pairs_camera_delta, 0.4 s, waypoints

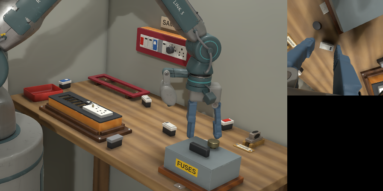R 137 107 1325, -7 94 32, -100 -5 -5, 57. Camera 581, 7 -94 -33

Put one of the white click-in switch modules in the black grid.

position x=-3 y=+26 z=+9 rotation rx=+0.0 ry=+0.3 rz=+0.6
